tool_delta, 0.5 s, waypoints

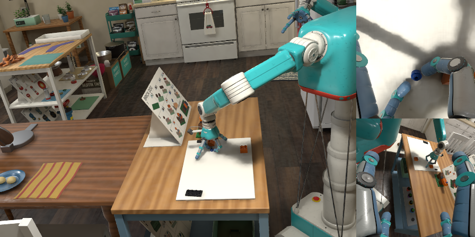R 515 494 1808, -49 48 -73, -70 27 66, 126, tips 0 -73 123, 72 0 123, 0 72 123, -72 0 123. L 30 900 1433, -1 100 0, -68 0 74, 26, tips 0 20 111, 96 0 109, 0 -19 111, -96 0 109. Base. Camera 912, -6 45 89, 99 14 0

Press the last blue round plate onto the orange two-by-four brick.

L500500500500500500485t500492500i499500500m500508500r500500500 B500500500
